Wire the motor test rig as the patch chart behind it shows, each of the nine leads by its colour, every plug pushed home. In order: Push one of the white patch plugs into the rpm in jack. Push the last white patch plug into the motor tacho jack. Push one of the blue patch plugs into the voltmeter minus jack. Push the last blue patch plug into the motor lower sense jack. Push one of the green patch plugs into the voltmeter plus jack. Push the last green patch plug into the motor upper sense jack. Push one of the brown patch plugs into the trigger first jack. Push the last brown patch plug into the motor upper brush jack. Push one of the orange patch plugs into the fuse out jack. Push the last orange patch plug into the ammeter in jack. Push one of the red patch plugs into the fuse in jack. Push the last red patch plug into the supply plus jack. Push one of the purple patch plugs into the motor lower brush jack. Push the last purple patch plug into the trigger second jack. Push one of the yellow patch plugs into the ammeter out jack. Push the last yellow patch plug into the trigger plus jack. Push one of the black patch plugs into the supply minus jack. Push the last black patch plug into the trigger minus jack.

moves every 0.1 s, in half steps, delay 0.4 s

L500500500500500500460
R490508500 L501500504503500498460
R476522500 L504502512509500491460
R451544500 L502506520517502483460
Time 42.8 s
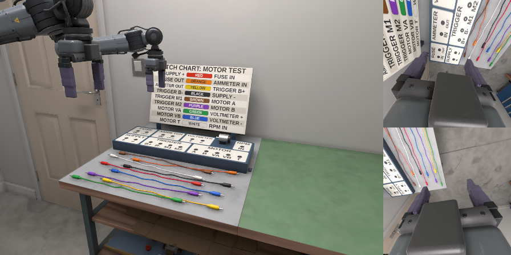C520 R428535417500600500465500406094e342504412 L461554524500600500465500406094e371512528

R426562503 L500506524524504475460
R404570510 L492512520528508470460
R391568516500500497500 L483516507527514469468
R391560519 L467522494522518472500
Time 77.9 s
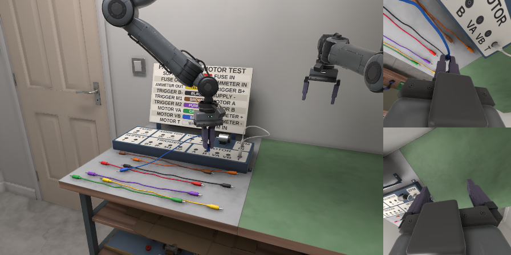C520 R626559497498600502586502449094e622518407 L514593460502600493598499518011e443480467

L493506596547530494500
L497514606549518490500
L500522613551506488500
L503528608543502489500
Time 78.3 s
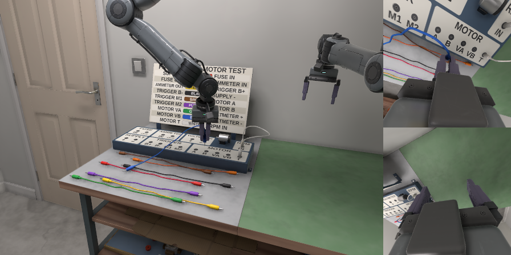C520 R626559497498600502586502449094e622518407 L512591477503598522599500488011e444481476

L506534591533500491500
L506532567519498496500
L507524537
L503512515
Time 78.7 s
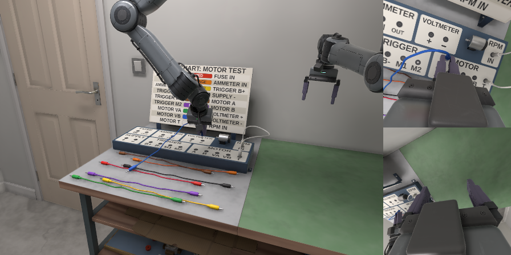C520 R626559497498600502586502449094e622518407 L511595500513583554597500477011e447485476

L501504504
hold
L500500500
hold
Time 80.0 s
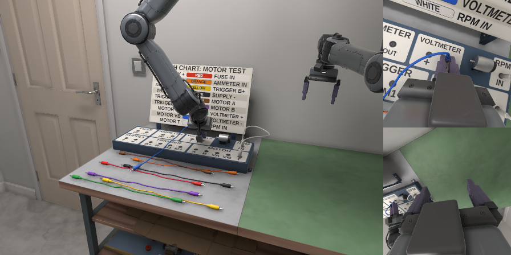C520 R626559497498600502586502449094e622518407 L512604513514575565597501477011e455494475

hold
L500510497
L501518494497500500500
L500522493496500501500
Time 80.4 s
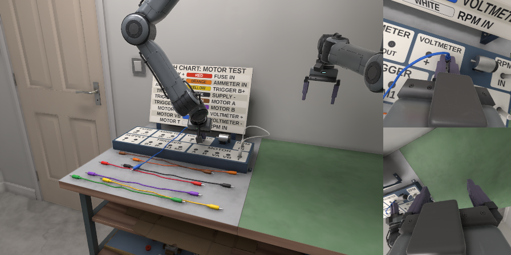C520 R626559497498600502586502449094e622518407 L512605513515575564597501477011e455494475

L501526492494500502500
L500524490
L500522490492502503500
hold
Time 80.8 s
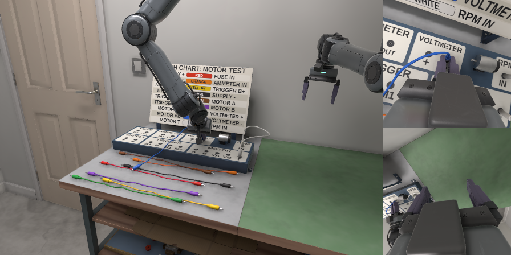C520 R626559497498600502586502449094e622518407 L512606513515575564597501477011e456495474

hold
L499510496496500501500
L500500500498500501500
L501498502498500501500
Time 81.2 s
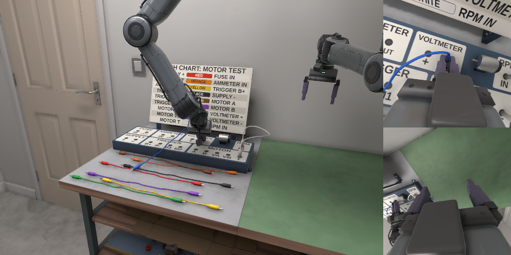C520 R626559497498600502586502449094e622518407 L512607513515575565597501477011e457496473

hold
hold
L500498500502500499511
hold
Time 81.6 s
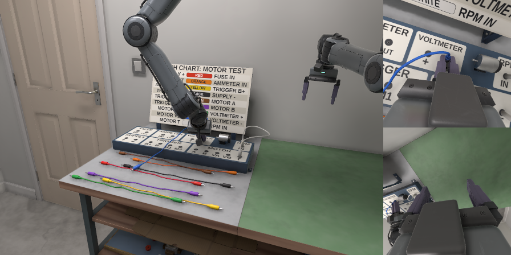C520 R626559497498600502586502449094e622518407 L512607513515575565597501477011e456496474

hold
L500498500500500500500
hold
hold
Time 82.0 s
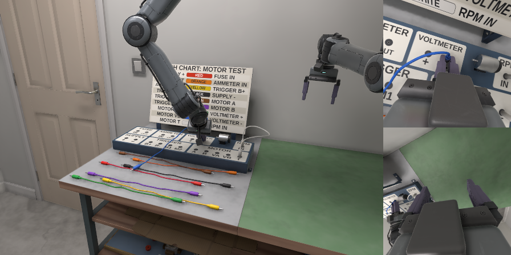C520 R626559497498600502586502449094e622518407 L512607513515575565597501477011e456496474

L498500497
L494496482
L491492460
L483492428
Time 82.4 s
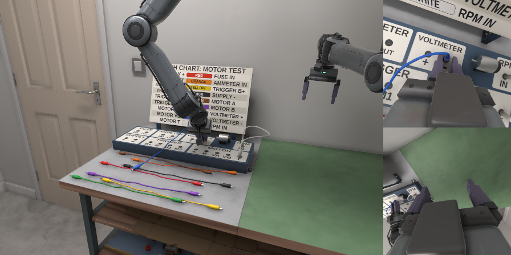C520 R626559497498600502586502449094e622518407 L512607513515575565597501477022e456495474

L479492405e494496457
L473494387e500498448
L470496379e505498438
L469498374e509498430
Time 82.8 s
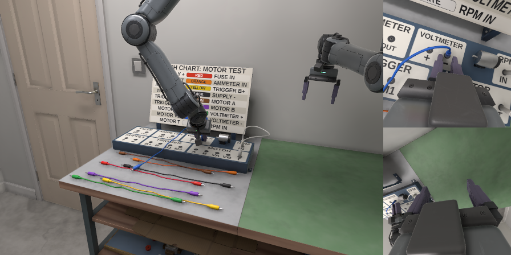C520 R626559497498600502586502449094e622518407 L511606509515575565597501477022e455495472

L469498377500502500500e511496433
L467498386492510503500
L465496400483520504500
L460494427473524510500
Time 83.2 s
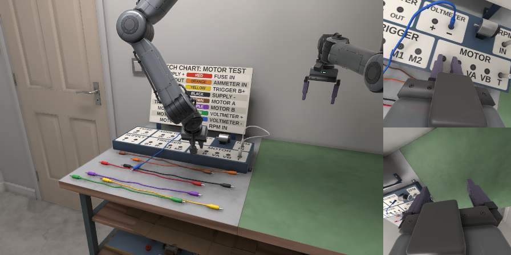C520 R626559497498600502586502449094e622518407 L505604485515575565597501477022e455494460

L459492453460524516500
L457490474455522520500
L452488488453522521500
L446488500455522523500
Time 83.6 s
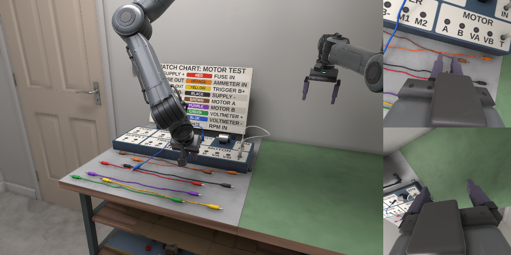C520 R626559497498600501586502449094e622518407 L498604459518579559595501469022e454491451

L439486511457522526500
L435486522458522527500
L429488531458522530500
L423490540459522532500
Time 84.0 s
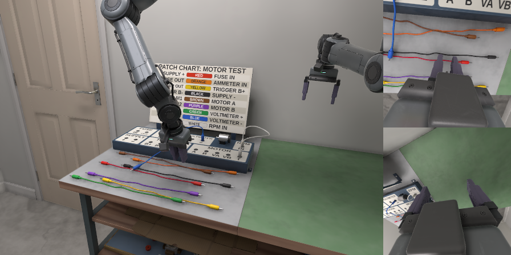C520 R626559497498600502586502449094e622518407 L488601452514595527588501453022e443479467

L419494545460520533500
L419504548461520535500e523512545
L423516550464520536500
L437534545470516534500
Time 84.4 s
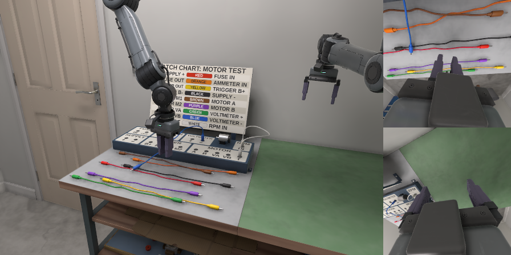C520 R626559497498600502586502449094e622518407 L474599455496600495579500439022e439468489

L456546534474510529500
L478546521484506519500
L493538510
L496522505
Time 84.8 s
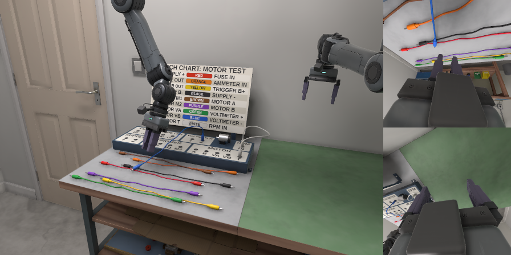C520 R626559497499600502586502449094e622518407 L456599465469590471568500427022e443469499

L500508503
hold
hold
L486516490500498500500
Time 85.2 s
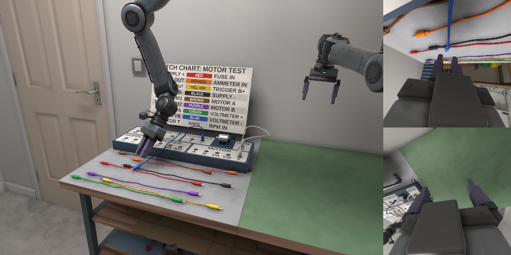C520 R626559497499600502586502449094e622518407 L450609469455581462565500424022e451483497

L474532481500496500500
L481532484
L497524495
L501518502
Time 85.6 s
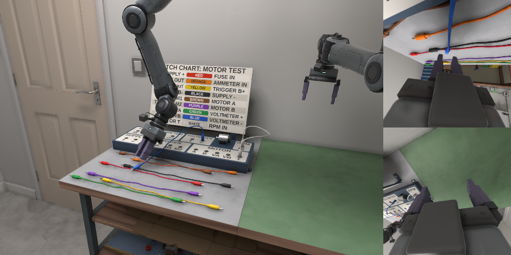C520 R626559497498600502586502449094e622518407 L450610469455581462565500424022e451484496

L500512500
hold
hold
L501500502500500500478
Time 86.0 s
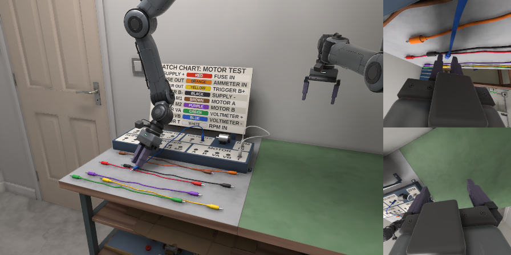C520 R626559497498600501586502449094e622518407 L446616467456581461566500425022e454488494

hold
hold
hold
hold
